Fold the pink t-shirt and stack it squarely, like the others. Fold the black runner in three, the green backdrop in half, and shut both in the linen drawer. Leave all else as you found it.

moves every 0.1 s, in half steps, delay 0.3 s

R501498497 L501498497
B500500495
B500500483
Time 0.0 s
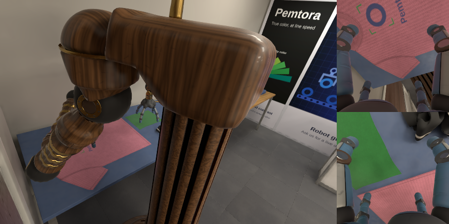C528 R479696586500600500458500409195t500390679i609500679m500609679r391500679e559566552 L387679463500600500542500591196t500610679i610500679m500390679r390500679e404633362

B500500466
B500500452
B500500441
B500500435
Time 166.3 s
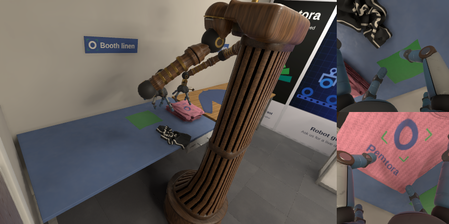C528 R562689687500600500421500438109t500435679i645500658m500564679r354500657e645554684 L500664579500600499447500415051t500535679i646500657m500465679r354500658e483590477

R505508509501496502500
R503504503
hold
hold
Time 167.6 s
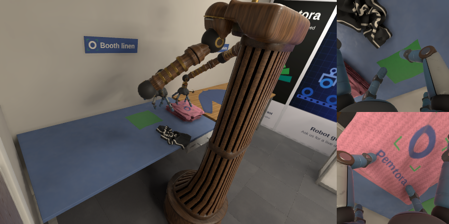C528 R565699692500600500427500432109t500435679i645500658m500564679r354500657e644561681 L501664579500600499447499415051t500535679i646500657m500465679r354500658e483590477

R501510497
hold
R502500499
hold
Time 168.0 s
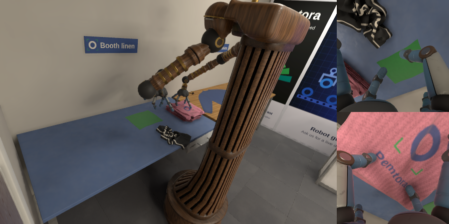C528 R565702692500600500427500432109t500435679i645500658m500564679r354500657e643562680 L501664579500600499447499415051t500535679i646500657m500465679r354500658e483590477

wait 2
R500504500
R498508501
R495506504
R494502506
R493502509m499501501
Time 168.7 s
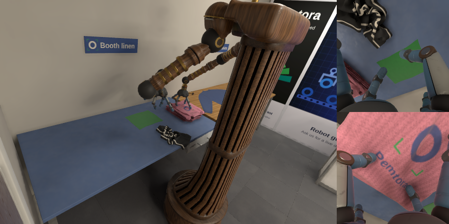C528 R565704692500600500427500432110t500435679i645500658m500565679r354500657e642564680 L501664579500600500447500415051t500535679i646500657m500465679r354500658e483590477

R491502510m498501501
R491502510
R491502510t500499501
R492502507m496500501
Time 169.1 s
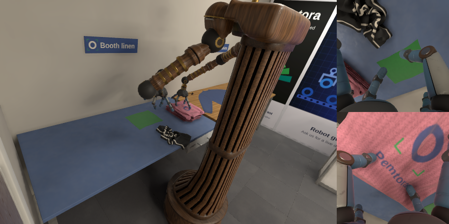C528 R564704694500600500427500432110t500436679i645500658m502565679r354500657e641564679 L501664579500600500447500415051t500535679i646500657m500465679r354500658e483590477

R493502505
R496502506m495501500
R496502506
Rm494501500
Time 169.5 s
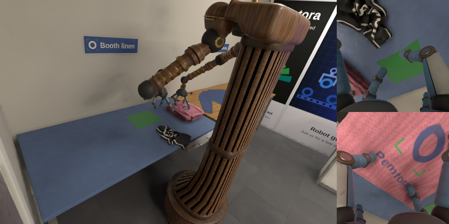C528 R562704696500600499427499432110t500435679i645500658m502565679r354500657e639565679 L501664579500600500447500415051t500535679i646500657m500465679r354500658e483590477

hold
Rt500500499
Rm495501500
hold
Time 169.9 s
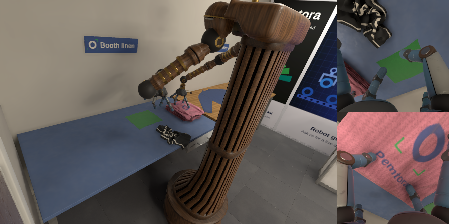C528 R561704697500600499427499432110t500435679i645500658m501565679r354500657e639565679 L501664579500600500447500415051t500535679i646500657m500465679r354500658e483590477

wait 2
R500488500 L498498494500502500500
R500474500 L495498487500506500500
R501458497t500500501e502468516 L492500477502508499500
R502446495500502500500m500501501 L487500471502512499500
R503438490500510500500m503500500 L485500463500518500500
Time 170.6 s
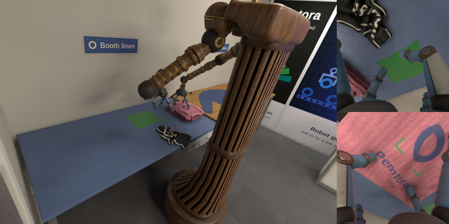C528 R561703697499600500427499432110t500435678i645500658m498565679r354500657e639565679 L500664579500600499446499416051t500535679i646500657m500465679r354500658e483589476

R503438484499520498500m504499500 L483500457500522500500
R504440471499526498500 L484504457500524500500
R504444458500530500500 L484506455500524500500
R504448447500530500500e516474509 L485508452500524500500
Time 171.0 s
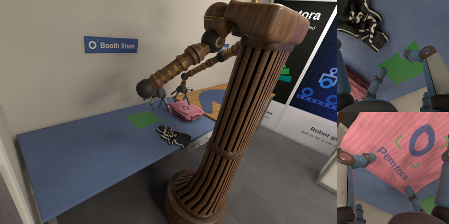C528 R561692696499600500425500434111t500435679i645500658m497566679r354500657e643556683 L497664573500600500438500421051t500535679i646500657m500465679r354500658e481586470

R506450440497530499500e512476509 L485510452500524500500
R507456436497530499500e508484506 L486510454500526500500
R507462436500530500500 L486510456500526500500
R506468440500530500500 L488508460500524500500
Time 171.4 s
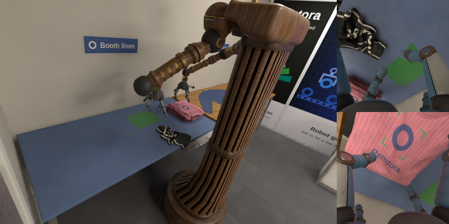C528 R562680688500600501412500452110t500435679i645500658m500565679r354500657e648550686 L494665564500600500425500434051t500535679i646500657m500465679r354500658e479578461

R506474447497530499500 L488508462500520500500
R505478449497530499500 L489508464500518500500
R506480451498530501500 L491508463499516498500
R507482453500528500500 L489508464500516500500
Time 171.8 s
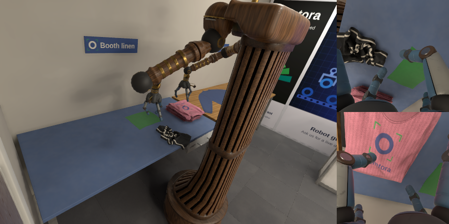C528 R563671674500600501403500474110t500435679i645500658m500565679r354500657e652547687 L490668554500600501413500450051t500535679i646500657m500465679r354500658e477571454

R508482452500528500500e501508497 L492508465500514500500
R507482453500530500500 L490508467500514500500
R507484453500530500500 L493508469500514500500
R507486453498530501500 L490506467500514500500
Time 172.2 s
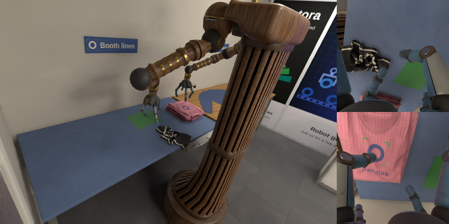C528 R564667663500600501400500500110t500435679i645500658m500565679r354500657e655550686 L487670545500600501407500464051t500535679i646500657m500465679r354500658e477564446

R508488452498530501500 L493506469500516500500
R507488455500530500500 L494508470500516500500
R507490453499530498500e495522491 L494508470498514501500
R507492455499530498500e495522491 L494508472500514500500
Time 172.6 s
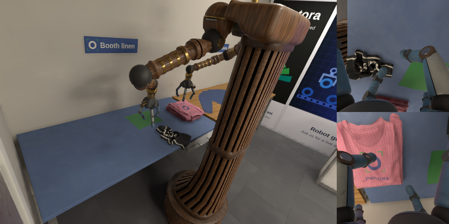C528 R565663653499600500402499521110t500435679i645500658m500565679r354500657e656553685 L485672539500600501404500473051t500535679i646500657m500465679r354500658e477560443

R507492455500528500500 L493506475500514500500
R507494459500526500500 L494506477500514500500
R507496466500522500500 L497506480500512500500
R508500474500518500500 L499504485500508500500
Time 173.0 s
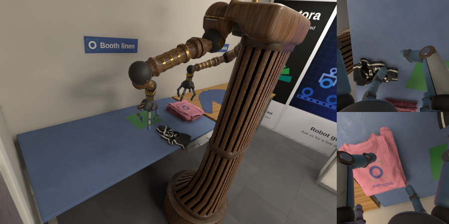C528 R566661644500600500410500543110t500435679i645500658m500565679r354500657e657558683 L483674533500600501401500484051t500535679i646500657m500465679r354500658e477556440

R505500483500512500500 L501502491500506500500
R504500492 L502500495
hold
hold
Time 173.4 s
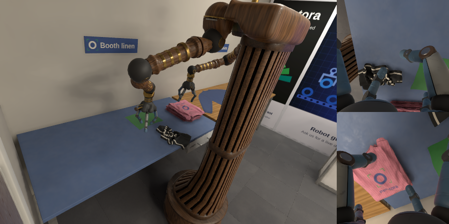C528 R567661636500600501419500558110t500435679i645500658m500565679r354500657e657564680 L482676529500600501400500493051t500535679i646500657m500465679r354500658e476553438

R504498499
R504498499
hold
L503498501
R504500501 L504496501
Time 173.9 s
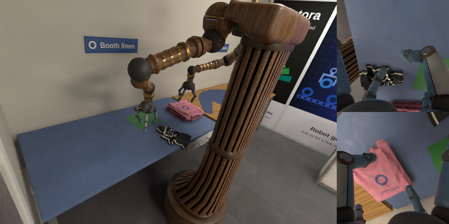C528 R567661635500600500420500560110t500435679i645500658m500565679r354500657e657565680 L482676528501600501400501495051t500535679i646500657m500465679r354500658e476552438

L504496501
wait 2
R508498499500496500500t500506500m500494500 L510500511500504500500t500495500m500505500e497512514
R512498498500492500500t500512500m500489500 L518500526500508500500
R518500498500486500500t500513500m500488500 L527500539500510500500t500495500m500505500
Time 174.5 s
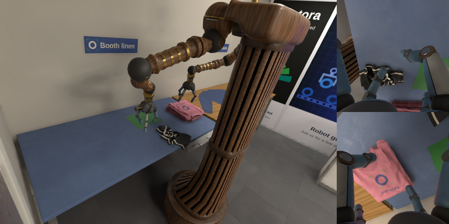C528 R567661635500600500420500560110t500435679i645500658m500565679r354500657e658565680 L482675528500600501400501495051t500535679i646500657m500465679r354500658e476552438

R525500498500480500500t500513500m500488500 L533500552499514503500t500495500m500505500
R528500496500474500500t500513500m500487500e508474512 L541502562499518503500t500496499i499500501m500506498
R530500496498470501500t500514500m500487500e508472512 L546502569500522500500t500486493i496500504m500520490r505500504
R530502496498470501500t500514500m500487500e508472512 L545504567500522500500t500497499i499500500m500505498r500500501
